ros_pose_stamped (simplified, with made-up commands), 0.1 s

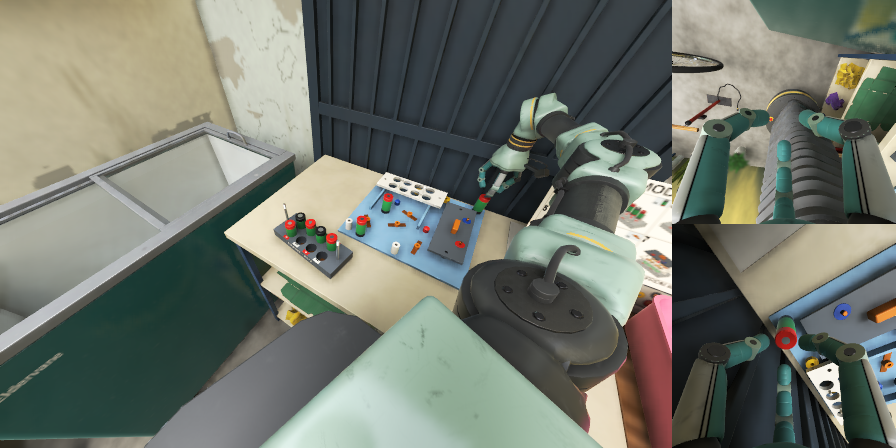R 245 -808 933, 0 -2 -100, 64 76 -2, 39, tips 0 -28 147, 23 14 146, -24 14 147. L 390 327 1063, 0 0 -100, 87 -49 0, 39, tips 0 28 146, 24 -14 147, -24 -13 146. Base. Head -37 47. Camera 87 -50 1391, 54 -41 -73, -60 -80 0
right_pose: {position: {x: 0.2450, y: -0.8083, z: 0.9329}, orientation: {x: 0.343, y: 0.939, z: -0.010, w: 0.005}}
right_gripper: {position: 0.0393}
right_thumb: {thumb_x: 0.0000, thumb_y: -0.0276, thumb_z: 0.1469}
right_index: {index_x: 0.0235, index_y: 0.0140, index_z: 0.1461}
right_middle: {middle_x: -0.0242, middle_y: 0.0141, middle_z: 0.1469}
left_pose: {position: {x: 0.3897, y: 0.3270, z: 1.0633}, orientation: {x: -0.864, y: -0.503, z: 0.001, w: 0.002}}
left_gripper: {position: 0.0395}
left_thumb: {thumb_x: 0.0000, thumb_y: 0.0282, thumb_z: 0.1465}
left_index: {index_x: 0.0240, index_y: -0.0138, index_z: 0.1467}
left_middle: {middle_x: -0.0238, middle_y: -0.0134, middle_z: 0.1464}
base: {forward: 0.0000, left: 0.0000, turn_left: 0.000}
head: {pan: -0.649, tilt: 0.819}

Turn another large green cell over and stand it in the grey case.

right_pose: {position: {x: 0.2457, y: -0.8066, z: 0.9141}, orientation: {x: 0.343, y: 0.939, z: -0.011, w: 0.008}}
right_gripper: {position: 0.0430}
right_thumb: {thumb_x: 0.0000, thumb_y: -0.0296, thumb_z: 0.1469}
right_index: {index_x: 0.0255, index_y: 0.0150, index_z: 0.1471}
right_middle: {middle_x: -0.0252, middle_y: 0.0151, middle_z: 0.1469}
left_pose: {position: {x: 0.3899, y: 0.3267, z: 1.0633}, orientation: {x: -0.864, y: -0.503, z: 0.001, w: 0.002}}
left_gripper: {position: 0.0398}
left_thumb: {thumb_x: 0.0000, thumb_y: 0.0274, thumb_z: 0.1467}
left_index: {index_x: 0.0243, index_y: -0.0140, index_z: 0.1468}
left_middle: {middle_x: -0.0236, middle_y: -0.0131, middle_z: 0.1465}
head: {pan: -0.647, tilt: 0.818}
